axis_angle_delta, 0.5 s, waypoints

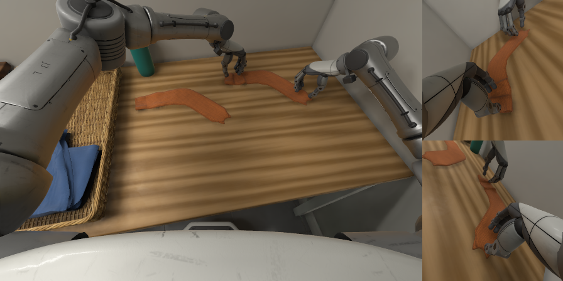R 658 -364 814, 0 0 -100, 72 69 0, 36, tips 14 25 134, 24 77 135, 6 76 135, -11 78 131. L 765 -91 818, 0 0 -100, -39 92 0, 36, tips 14 -25 134, 25 -77 135, 6 -77 135, -11 -77 132. Base. Head 0 58. Camera 125 -2 1316, 52 0 -85, 0 -100 0

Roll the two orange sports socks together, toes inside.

right position: -0.1 0.0 -1.7; rotation: 0.11 0.11 -0.99 0.5; gripper: 3.6; thumb: 0.0 0.0 0.0; index: 0.0 0.0 0.0; middle: 0.0 0.0 -0.1; ring: 0.0 0.0 0.0
left position: 0.0 0.0 -1.8; rotation: -0.01 -0.99 0.15 0.1; gripper: 3.6; thumb: 0.0 0.0 0.0; index: 0.0 0.0 0.0; middle: 0.0 -0.1 0.0; ring: 0.0 0.0 0.0
base: 0.0 0.0 0.0
